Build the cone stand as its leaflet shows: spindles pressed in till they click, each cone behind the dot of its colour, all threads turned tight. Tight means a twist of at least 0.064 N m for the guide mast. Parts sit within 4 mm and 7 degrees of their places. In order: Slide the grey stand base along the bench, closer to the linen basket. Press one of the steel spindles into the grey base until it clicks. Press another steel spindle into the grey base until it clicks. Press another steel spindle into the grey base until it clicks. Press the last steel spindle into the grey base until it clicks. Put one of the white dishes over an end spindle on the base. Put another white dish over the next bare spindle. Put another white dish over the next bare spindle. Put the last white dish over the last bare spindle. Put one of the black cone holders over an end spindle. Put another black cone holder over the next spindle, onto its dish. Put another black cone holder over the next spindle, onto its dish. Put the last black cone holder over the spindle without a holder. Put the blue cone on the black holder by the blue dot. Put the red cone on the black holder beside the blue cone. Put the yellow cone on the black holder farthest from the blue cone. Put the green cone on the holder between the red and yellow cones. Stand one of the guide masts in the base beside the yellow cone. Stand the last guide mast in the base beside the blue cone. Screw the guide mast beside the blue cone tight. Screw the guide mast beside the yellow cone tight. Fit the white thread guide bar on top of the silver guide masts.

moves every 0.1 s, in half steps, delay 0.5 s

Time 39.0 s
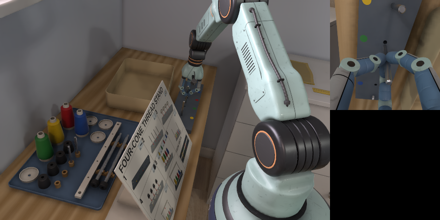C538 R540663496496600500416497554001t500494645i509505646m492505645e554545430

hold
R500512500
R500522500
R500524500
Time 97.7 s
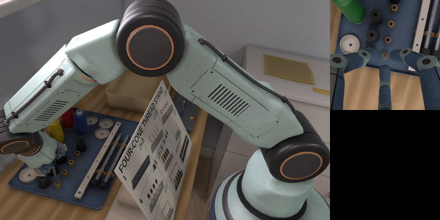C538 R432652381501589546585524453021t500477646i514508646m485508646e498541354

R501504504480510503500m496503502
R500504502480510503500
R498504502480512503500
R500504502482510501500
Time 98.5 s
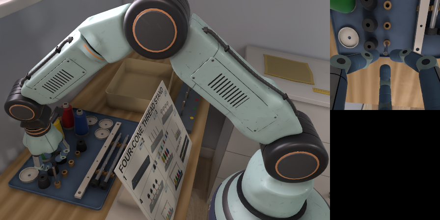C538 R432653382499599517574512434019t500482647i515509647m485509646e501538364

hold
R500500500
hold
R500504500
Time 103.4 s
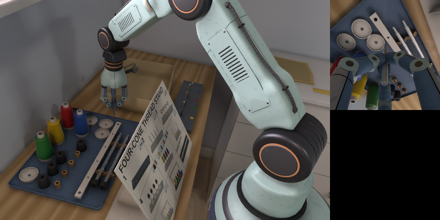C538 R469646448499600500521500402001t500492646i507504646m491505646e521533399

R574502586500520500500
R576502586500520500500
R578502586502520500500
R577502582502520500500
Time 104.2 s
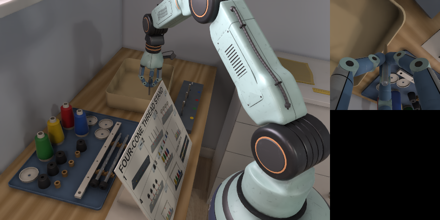C538 R500647488499600500489500401001t500492645i507504646m491505646e535542420

R588508574500516500500
R590516569502516500500
R580530561502514500500
R566542549502510500500
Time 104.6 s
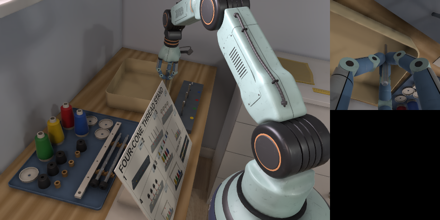C538 R518648506499600501475500403001t500492645i507504646m491505646e544550430

R540546529502506500500
R521540515
R505522505t499518488i476489482m526486480
R500508502
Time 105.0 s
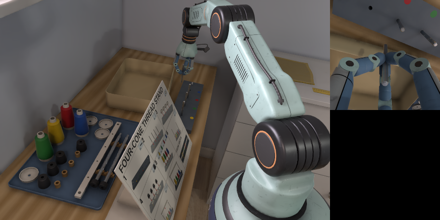C538 R537650522499600501462500407001t500492645i507504646m491505646e554564440

hold
hold
R505510507498500502500
R510520512499500504500
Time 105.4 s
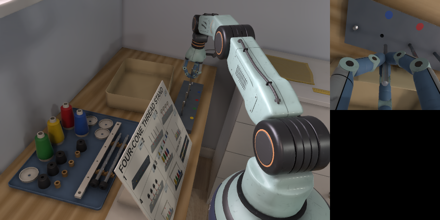C538 R547659529499600501458500409001t500492645i507504646m491505646e560578445

R510528510499500504500
R505526505
R502524500
R500518500
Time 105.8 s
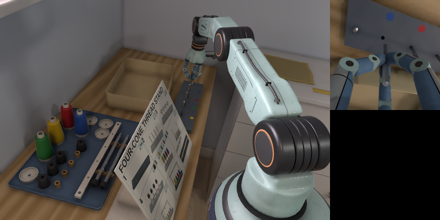C538 R547660530499600501458501409001t500493645i507504646m491505646e560579445

R500510500
hold
hold
R500512500t499517489
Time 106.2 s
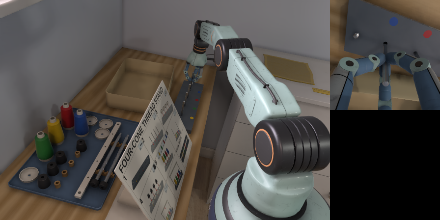C538 R549665532497600500458499409001t500493645i507504646m491505646e562589446

R500522500
R500526500
R500524500
hold
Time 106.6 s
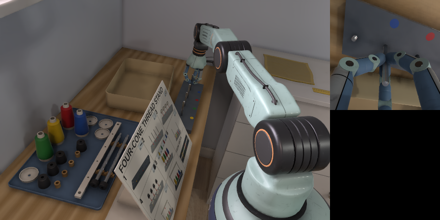C538 R549668532497600500458499409001t500493645i507504646m491505646e562590446

hold
hold
R500504500
R500496500
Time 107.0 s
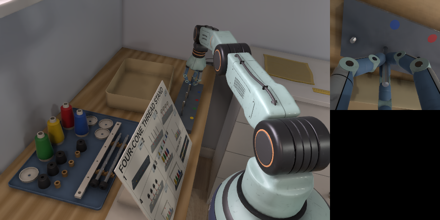C538 R549670532497600501458499409001t500493645i507504646m491505646e562593447

R500496500
hold
hold
R500496500
R500494500t499517490i475490483
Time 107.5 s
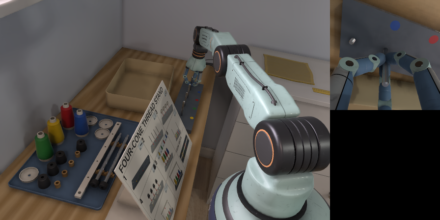C538 R549671532497600501458499409001t500493645i507504646m491505646e562594447

Rt499517489m527487479
Rt499517490
hold
hold
R500500500
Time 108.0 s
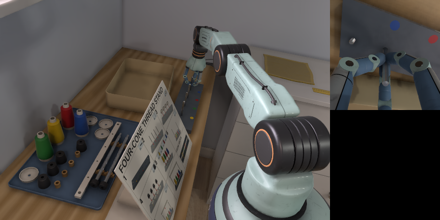C538 R549671532497600500458499409001t500493645i507504646m491505646e562593446

Rt499517489i475489481
Rt499517489
Rt499517489
Rt499517490i475489482
Rt499517490
Rt499517490m527487479
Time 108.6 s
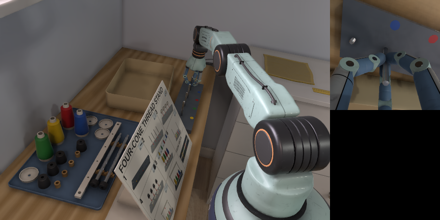C538 R549671532497600500458499409001t500493645i507505646m491505646e562593447

Rt499517489
Rt499512493i482492488m520490486
Rt500504498i494498497m506497497
Rt500499500i501501500m499500500
Rt500497500i503502500m497501500
Rt500494500i505503500m496502500
Rt500491500i507504500m494504500
Ri506503500m495503500
Rm498501500
R500496500i501500500
R500476500
R500454498t500492500i507504500m493504500
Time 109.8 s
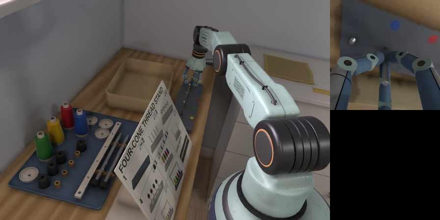C538 R549670532497600500458499409008t500489646i510506646m488507646e562593446

R497432496500502502500t500480500i518510500m482510500
R488426492t500480500i518510500m482511500
R466436478498502500500t500486500
R438454462498504498500
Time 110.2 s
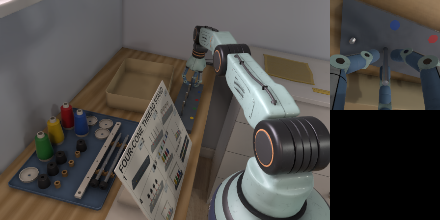C538 R549670532497600500458499409020t500482646i516509646m484509646e562593446

R420474451500504498500i503502500
R409490443500504498500
R404502440498504498500
R404508440498506500500
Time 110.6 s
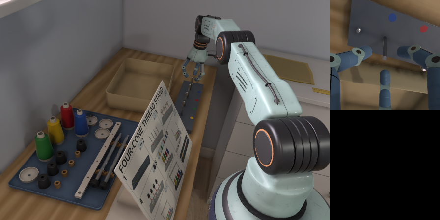C538 R548657531496600501457499410050t500466646i528516646m472516646e562580445

R404510440500508500500
R406510440500508500500
R406510440498508498500
R404512440498510498500
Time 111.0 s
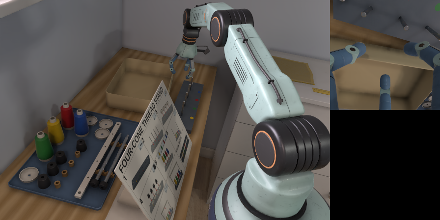C538 R531651521497600501454499411063t500460646i534520646m466520646e552563439

R404512440500510500500
R406512440500508500500
R406510440498508500500
R404512440498508498500
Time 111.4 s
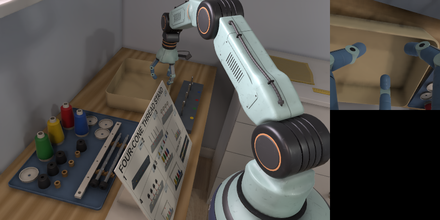C538 R511653507498600500449499414063t500460646i535520646m466520646e540556432

R404512442500508498500
R404512440500508500500
R406512440500506500500
R404514442500504500500
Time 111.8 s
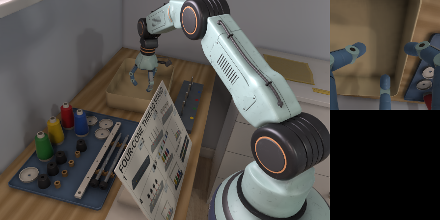C538 R490655494499600500444500417063t500460646i535520646m466520646e529555426

R407520443
R411528445498502500500
R424540451
R440548462
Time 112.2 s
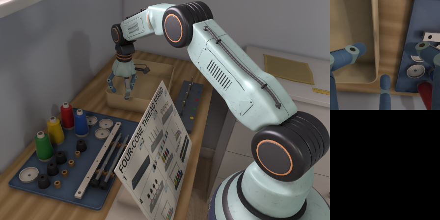C538 R469658481500600500438500421063t500460646i535520646m466520646e518559419

R461546476500502502500
R482538489
R495522497
hold
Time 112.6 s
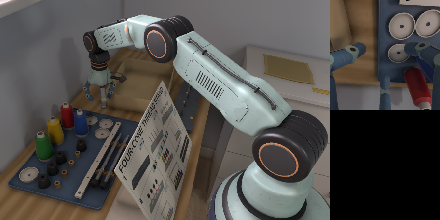C538 R448662468501600500436500423063t500460646i535520646m466520646e508569413

hold
R500502500
R500514500
R500526502
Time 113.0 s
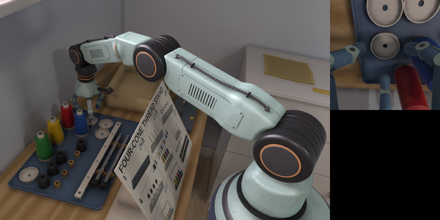C538 R439672462501600500435500424063t500460646i535520646m466520646e503580411

R500534502
R500534500
R500530500
R500522500
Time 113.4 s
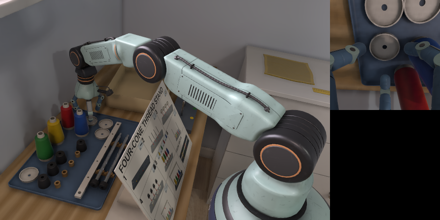C538 R439673462501600500435500424063t500460646i535520646m466520646e503580411

R500514500
hold
hold
Rt500504500i496498500m503497500
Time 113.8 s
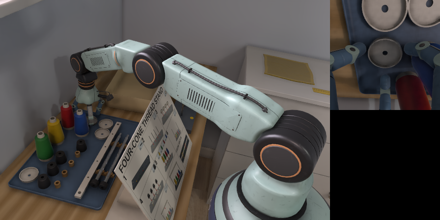C538 R439680462501600499435500424063t500460646i535520646m466520646e502586411

hold
Rt500504500m504498500
Rt500504500i496498500m504498500
Rt500504500i496498500
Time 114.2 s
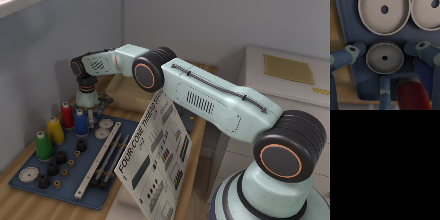C538 R439682462500600499436500424063t500460646i535520646m466520646e502588412

Rt500501500m504498500
Ri499499500m501499500
Rt500504499i494497499m505497499
Rt500508498i490495497m509495497
Rt500509498i488493497m511493497
hold
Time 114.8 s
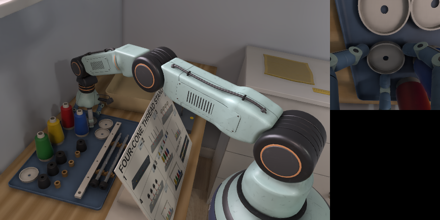C538 R439682462500600499436500424055t500466646i532518647m469518646e502588412

hold
R502480502
R511456506500502500500
R534438518500508500500
R558434528500514500500
R580436539500516498500
R595446544500518498500
R602458547500522498500
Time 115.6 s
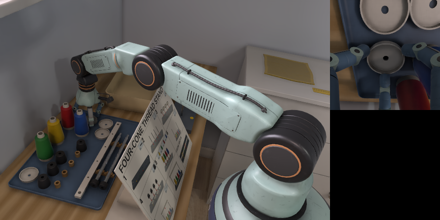C538 R440679462500600500435500424053t500467646i531518646m470517646e502587411

R601464545500524500500
R601468543500522500500
R607472540500522498500
R606476536500524498500
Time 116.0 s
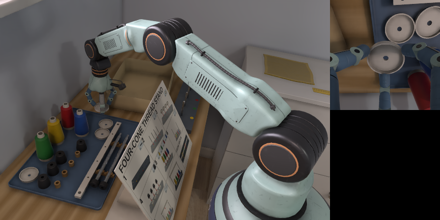C538 R454666469500600500428500431053t500466646i531518646m470517646e508568414

R610476533500524498500
R610478527500524498500
R613478519500524498500
R613478506500524498500
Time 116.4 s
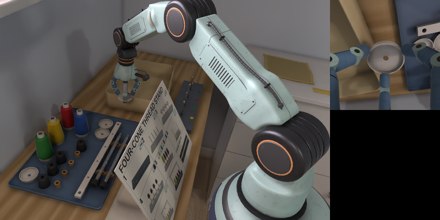C538 R476658479500600500417500444053t500466646i531518646m470517646e520554418

R610478493500524498500
R599480476500520500500
R579486462500514500500
R551504465500508498500
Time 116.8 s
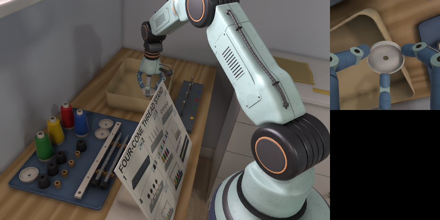C538 R501653485500600500408500460053t500466646i531518646m470517646e532545421

R524520477498504498500
R506518489498502498500
hold
R500500500
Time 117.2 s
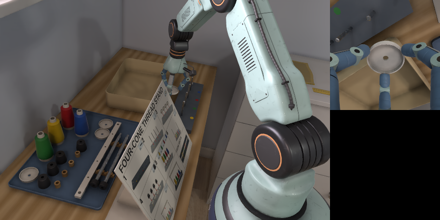C538 R523649482499600500403499476053t500466646i531518646m470517646e544534418

hold
R502500502
R519506503
R533512504
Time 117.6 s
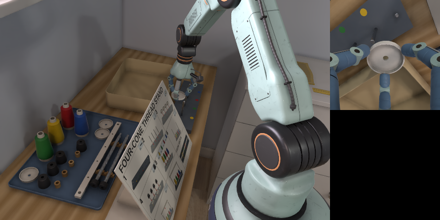C538 R528652478500600499402500479053t500466646i531518646m470517646e547531417

R533520504502500498500
R525526502i491493497m511495497
R511526502
R502522502
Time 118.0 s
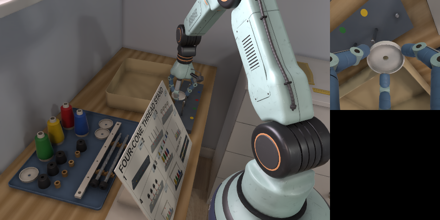C538 R529652478500600499402500479053t500466646i531518646m470517646e547531417

R500514500
hold
hold
Ri489495497m509494497
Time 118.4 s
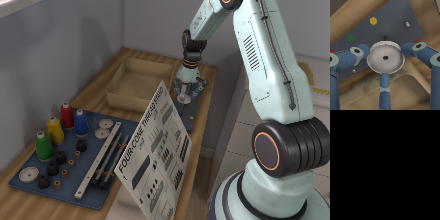C538 R535656479501600500402501479053t500466646i531517646m470517646e549532419

R500502500
R500520500
R500540500
R500552500
R500558500
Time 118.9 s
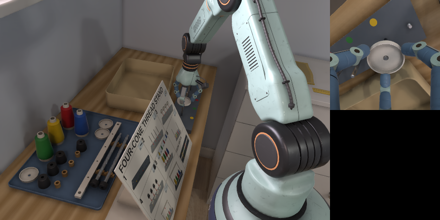C538 R535659479501600500402501479053t500466646i532517646m471517646e549534420

R500554500
R500542500
R500530500
R500522500t500506498i492495498m507496498
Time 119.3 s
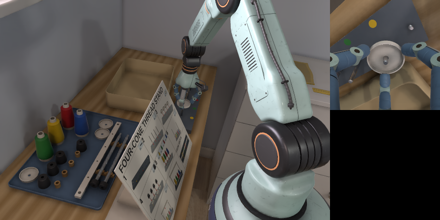C538 R535663479501600500402501479053t500466646i531518646m470517646e548536422

R500512500t500502499i497498499m503498499
Rt500499500i501501500m499501500
Rt500497500i503502500m497502500
Rt500497500i503502500
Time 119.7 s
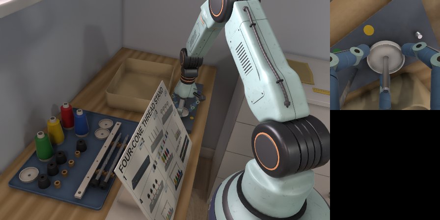C538 R535674479501600500402501479053t500466646i531518646m470517646e547543427

Rm498501500
hold
hold
hold
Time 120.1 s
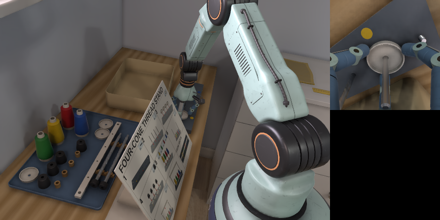C538 R535677479501600500402501479055t500465646i532518646m469518646e546545428

R500478500t500505500i496498500m504498500
R500454500
R500430500m504498500
R494416503500502500500t500504500i496498500m504498500
R477420516500506500500t500504500i496498500m504498500
R456436528498510500500t500504500i496498500m504498500
R428460539498512500500t500504500i496498500m504498500
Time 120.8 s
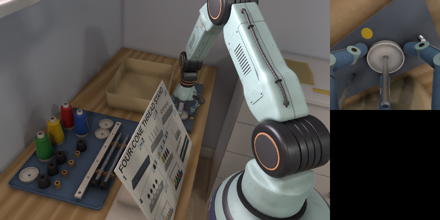C538 R535676479501600500402501479060t500463646i534519646m467519646e546544427

R406478545500516500500t500504500i496498500m504498500
R391494536500520500500t500504500i496498500m504498500
R388504520500522502500t500504500i496498500m504498500
R389510502500524502500t500504500i496498500m504498500
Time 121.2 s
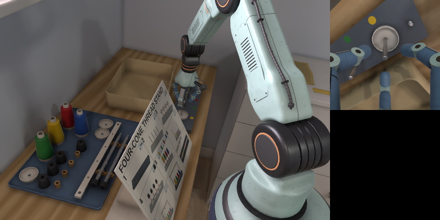C538 R533659481501600501402501481048t500469646i529517646m472516646e548535421

R392512485500526502500t500504500i496498500m504498500
R392514466500528502500t500504500i496498500m504497500
R400514451500528502500t500504500i496498500m504497500
R410512437500528502500t500504500i496498500m504497500
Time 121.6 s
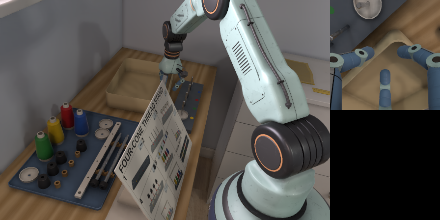C538 R514653489502600500400502493038t500474646i525514646m477514646e540541423

R416512428500528502500t500504500i496498500m504498500
R423514420500526500500t500504500i496498500m504498500
R428516413500524500500t500504500i496497500m504498500
R433522408500522502500t500504500i496497500m504498500
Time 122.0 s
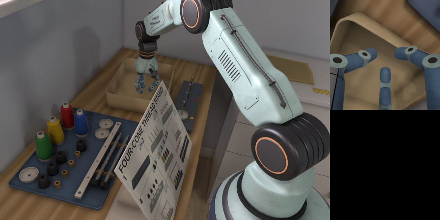C538 R490655486501600499401501513028t500479646i520512646m481511646e528550422

R438526405500518502500t500504500i496497500m504497500
R448534412498514500500t500504500i496498500m504497500
R458540426498510500500t500504500i496498500m504497500
R475542452498506500500t500504500i496498500m504498500
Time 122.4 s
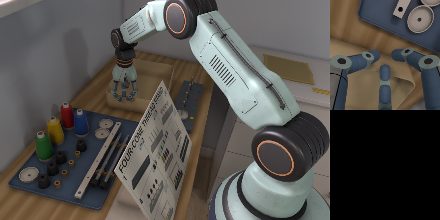C538 R471658470501600500406501533018t500484646i516510646m485509646e518551414

R487538474500504502500t500504500i496497500m505498500
R494522491500502502500t500504500i496497500m505498500
Rt500504500i496497500
Rt500502499i497499499m503498498
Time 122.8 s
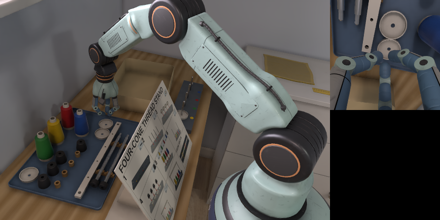C538 R458664450501600500411501546008t500488646i512507647m490506647e510550405

Rt500505498i494497497m507495496
R500502500i494496496
R500514500
R500528502t500505498
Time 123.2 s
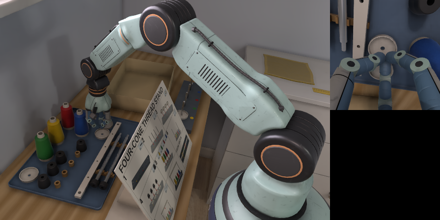C538 R454672443501600500413501549001t500492647i508505647m493504648e506554402

R498534502i494497497
R500534500
R500530500
R498524498m507496496
R487512486
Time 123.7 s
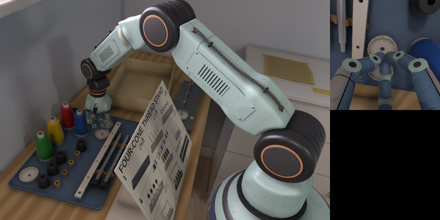C538 R454673443501600500413501549000t500493647i507504647m494504648e506554403

R475502472t500504497
R468502467t500507496i491495495m510494494
R470502469t500511494i488493492m514492491
R482502481
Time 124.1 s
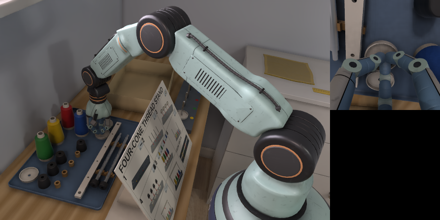C538 R454680443501600500413501549000t500493647i507504647m494504648e505559404

R495502493
hold
hold
R498496500t500505498i495497498m507496497
